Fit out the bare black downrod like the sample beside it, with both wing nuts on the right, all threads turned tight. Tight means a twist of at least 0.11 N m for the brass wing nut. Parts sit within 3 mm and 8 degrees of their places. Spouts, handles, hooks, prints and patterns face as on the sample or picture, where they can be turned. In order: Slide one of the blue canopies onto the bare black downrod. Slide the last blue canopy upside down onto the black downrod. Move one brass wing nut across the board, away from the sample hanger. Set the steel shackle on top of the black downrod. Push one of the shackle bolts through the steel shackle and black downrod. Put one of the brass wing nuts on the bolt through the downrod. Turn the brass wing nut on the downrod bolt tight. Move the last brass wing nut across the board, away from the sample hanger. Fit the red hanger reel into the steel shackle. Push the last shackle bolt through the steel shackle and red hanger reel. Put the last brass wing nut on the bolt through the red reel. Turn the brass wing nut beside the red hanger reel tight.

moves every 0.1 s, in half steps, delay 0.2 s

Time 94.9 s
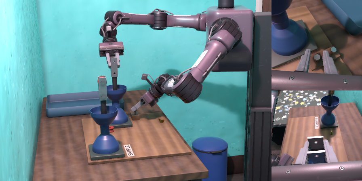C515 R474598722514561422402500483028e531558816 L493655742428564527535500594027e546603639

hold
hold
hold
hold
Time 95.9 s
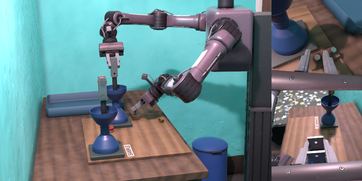C515 R474599722514561422401500483028e531559816 L493655742428564527535500594027e546603639

R504506501
hold
hold
R504500501 L502500501498500500473
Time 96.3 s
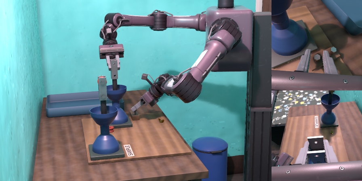C515 R474601722513561422401500483028e531559816 L493655742428564527535500594027e546603639

R502502501 L502496501
L502474500
L501452496502500500500
L499438480506496499500
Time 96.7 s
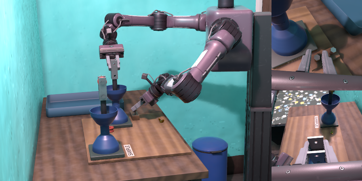C515 R474601722514561422402500483028e531559816 L493652742428564527535500594009e547603639

L500432463516490498500
L501440451532480495500
L502450446547470491500
L500456447555466487500
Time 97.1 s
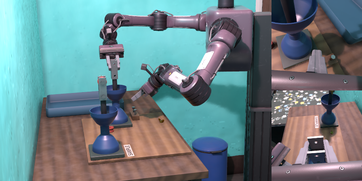C515 R474601722514561422402500483028e531559816 L493639734428562529527486595000e557605631

L498458447557468487500
L498458449557470487500
L499458451556470485500
L497458451558470483500
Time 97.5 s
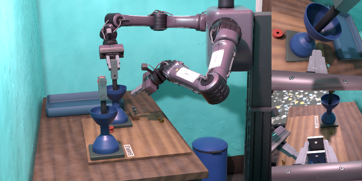C515 R474601722514561422401500483028e531559816 L493629722426556537501445584000e571597620

L494458454558472483500
L488460458557474481500
L483462463559474478500
L474464469559474478500
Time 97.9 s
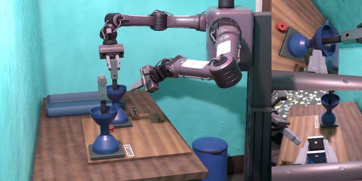C515 R474601722513561422401500483028e531559816 L491620711424548544476417550000e577578611

L466466475557476479500
L449466485553480480500
L440468497547484481500
L450478514528490487500
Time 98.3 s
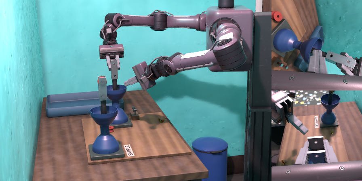C515 R474601722513561422401500483028e531559816 L482613706424541550456410506000e578568609

L471488525509496496500e476572520
L488494519e481538515
L500498508e491514506
L504500501500500500500
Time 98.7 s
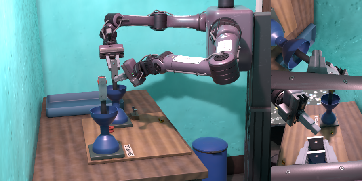C515 R474601722514561422402500483028e531559816 L474610709424538552451413492000e574581612

hold
L505498503498500500527
L518500516493502504500
L535504529483506508500
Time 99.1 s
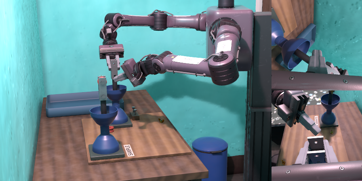C515 R474601722514561422402500483028e531559816 L475610709424539552451413492000e574581612

L545508535468510513500
L545510537453516519500
L545514537447520520500
L543518533445520521500
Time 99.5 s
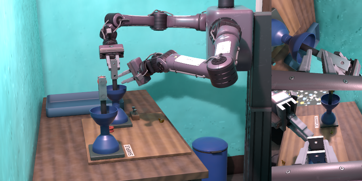C515 R474601722514561422402500483028e531559816 L483612716424543548460410517027e573585614

L540522530445522521500
L540524530447524518500
L540528530446524516500
L537530528446526516500
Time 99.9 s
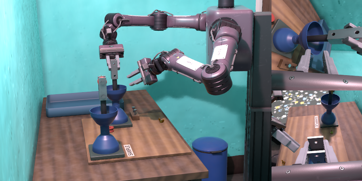C515 R474601722514561422402500483028e531559816 L492616723424550542480421558027e568592618

L535536527446526516500
L534540525446528515500
L532542523447528512500
L530544524447530512500
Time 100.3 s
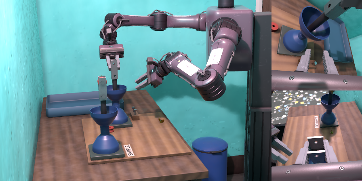C515 R474601722514561422401500483028e531559816 L500624729425557535503451587027e563598623

L532548523447530512500
L531552526451530509500
L517562531464522506500
L503568532478514503500
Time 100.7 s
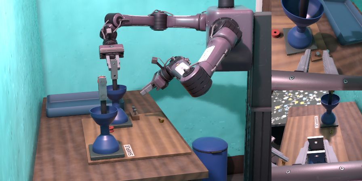C515 R474601722514561422402500483028e531559816 L505634734427563527527489596027e549593629

L487554522
L487536513498502499500
L491516506
hold
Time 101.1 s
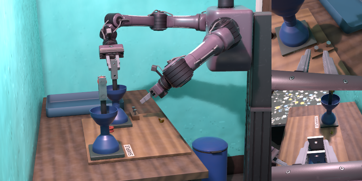C515 R474601722514561422402500483028e531559816 L503646739428564525533500594027e537588638

hold
hold
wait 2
L506502501
hold
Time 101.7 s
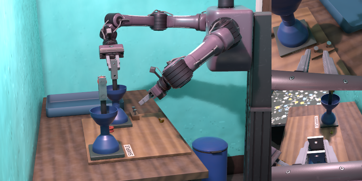C515 R474601722514561422402500483028e531559816 L503646739428565526533499594027e538589638

hold
hold
L487512505499500502500
L471524509e493508514
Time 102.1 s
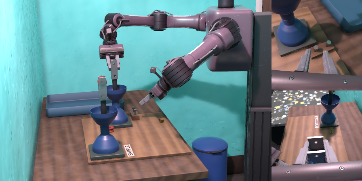C515 R474601722514561422402500483028e531559816 L503647739428565526533499594027e537588638

L466528512e499516513
L472528511e497514513
L478520509500502500500e494506512
L485514506e498506509
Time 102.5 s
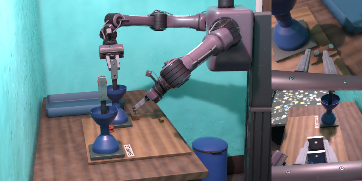C515 R474601722514561422402500483028e531559816 L496653741427564525533500594027e535590642

L495506503
hold
L502500500
hold
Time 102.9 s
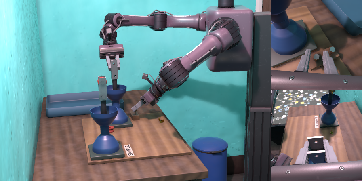C515 R474601722514561422402500483028e531559816 L494655742428564526534500594027e535590643

hold
hold
L502498501500500500473
hold
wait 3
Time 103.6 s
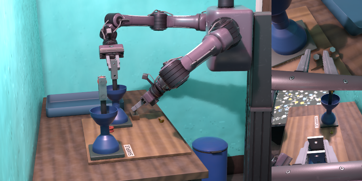C515 R474601722514561422402500483028e531559816 L494655742428564526534500594027e535590643

hold
hold
hold
L502488500
L502464501
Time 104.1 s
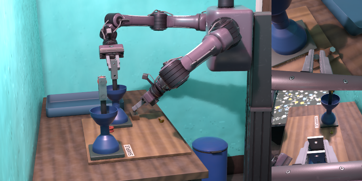C515 R474601722514561422402500483028e531559816 L494655742428564526534500594012e535590643

L502442491502498500500
L501432471508494500500
L502434454524484497500
L500444447541474493500
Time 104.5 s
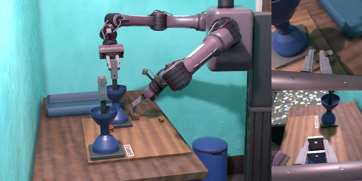C515 R474601722514561422402500483028e531559816 L494645741428564526533499594012e541593637

L500454445553470490500
L500456447557468489500
L500458449557468487500
L498458449556470485500
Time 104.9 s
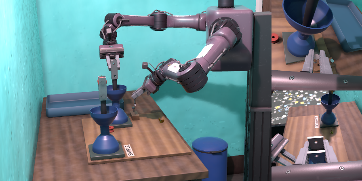C515 R474601722514561422402500483028e531559816 L494634728426559532513465593012e555587622

L497460451556472485500
L495460452558472483500
L492460455558474483500
L487462460557476481500
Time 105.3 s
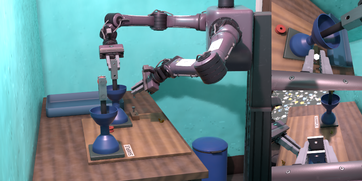C515 R474601722514561422402500483028e531559816 L493625717425552540487429569012e569575612

L480462466557476479500
L471464472557476479500
L459466481557478479500
L440468491552482478500
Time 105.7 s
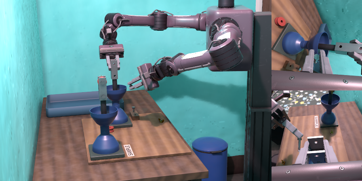C515 R474601722513561422401500483028e531559816 L489616708424545547464411528012e578565609

L442474507537488483500
L460484524517494492500
L481490525504498499500
L494496512
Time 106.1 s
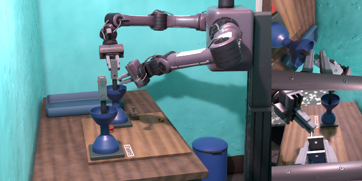C515 R474601722514561422401500483028e531559816 L477610707424539552451413493012e573569610

hold
hold
hold
L503498503
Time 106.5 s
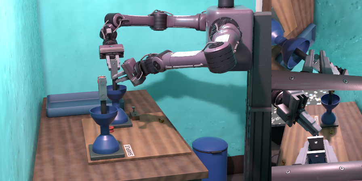C515 R474601722514561422402500483028e531559816 L475609709424539552451413492012e571570611

L502498508502498500500
L500498510
L501500512
L501500512
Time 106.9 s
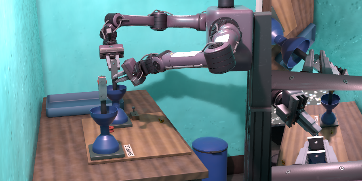C515 R474601722514561422402500483028e531559816 L475609710423538552451414491012e570571611

L501498514
L501498514
L501498514
L501498512
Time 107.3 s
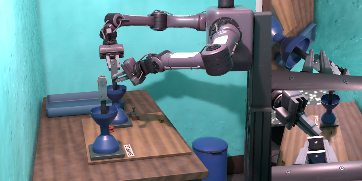C515 R474601722514561422402500483028e531559816 L474610713423538551451414491012e568573612

L501498512
R504502499 L500498516
L501498520502502501500
R503498503 L503498503500500500500
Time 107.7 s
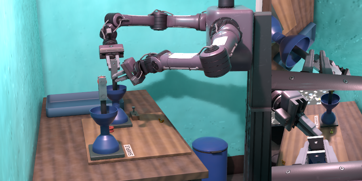C515 R474601722513561422401500483028e531559816 L474610714423539550451413491012e567574613

L503498503500502500500
hold
hold
hold
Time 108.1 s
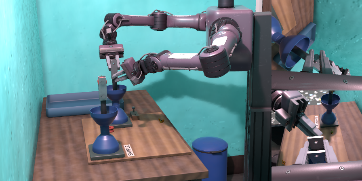C515 R474601722514561422402500483028e531559817 L474610714423538551451413491012e567574613

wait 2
L505498505502500501500
L505498505502498501500
L504498507
L503498512
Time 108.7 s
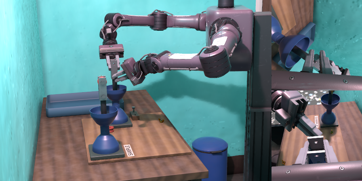C515 R474601722514561422402500483028e531559817 L474610714422538550451413490012e567574613

L502498516
L502498518
L501498520
L501498522
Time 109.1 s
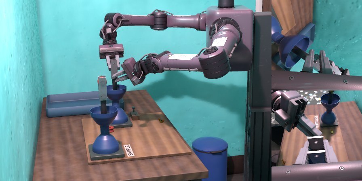C515 R474601723514561422401500483028e531559817 L474610714422538550451413489012e566575613

L501498524502502500500
L501498512
L502496508
L502498510
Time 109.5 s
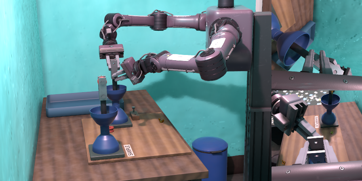C515 R474601722514561422402500483028e531559817 L474610718422538550451414489012e564577614

L503498512
L502498510
L503498512
L503498512
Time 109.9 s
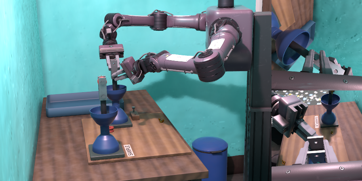C515 R474601722514561422402500483028e531559817 L473609719422538550451413489012e563578615

hold
L503498505
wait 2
R501500504500500500520
hold
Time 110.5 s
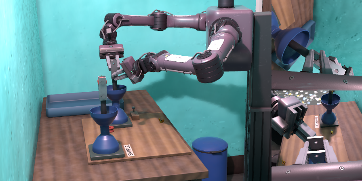C515 R474601722514561422402500483028e531559817 L473609720422538550451413489012e562579616

hold
hold
hold
R505498503
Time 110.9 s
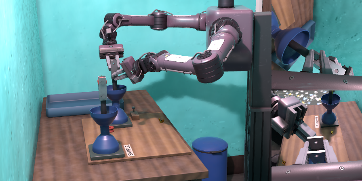C515 R474601723514561422402500483030e531559816 L473609720422538550451413489012e562579616

hold
hold
R502492510
R500478527
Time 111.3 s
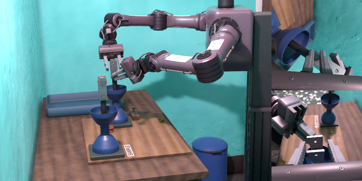C515 R474601723514561422402500483048e531559817 L473609720422538550451413489012e562579616

R498466546
R497460556
R503470557
R521500548
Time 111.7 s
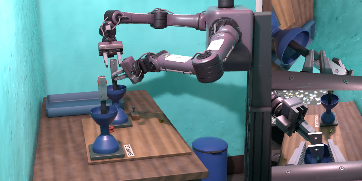C515 R473596729514561422402500483048e533555820 L473609720422538550451413489012e562579616

R539530542502500501500
R553552543504502501500
R563566543506502501500
R567570542508500500500
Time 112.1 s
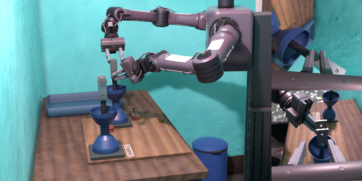C515 R478598740513562423401500483048e538559832 L473609720422538550451413489012e562579616

R568572536508500500500
R570576527506502501500
R572576516508502500500
R571574504509502502500
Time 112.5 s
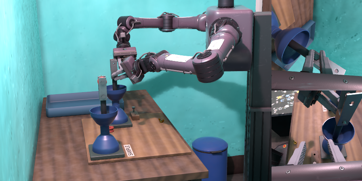C515 R492614748512567426401500484048e548568845 L473609720422538550451413489012e562579616

R572576492509502502500
R572574481508500500500
R570572474506500501500
R567570470506502501500
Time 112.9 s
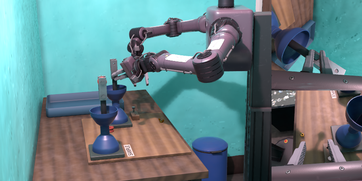C515 R508632747510572431401500486048e554575849 L473609720422538550451413489012e562579616

R560568468504502501500
R547566463
R532558462
R518542469
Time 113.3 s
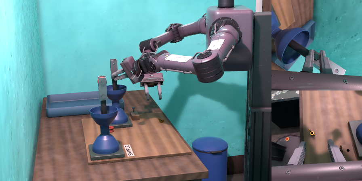C515 R521647740509574434401500487048e555584847 L473609720422538550451413489012e562579616

R508526482
R504510493
hold
hold
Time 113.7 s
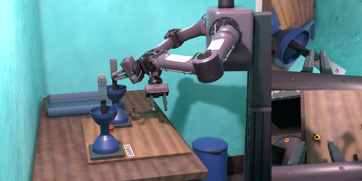C515 R524656733509574434401500487048e553588844 L473609720422538550451413489012e562579616

R504512489500500500488
R504528474500498500500
R505534470
R506530474
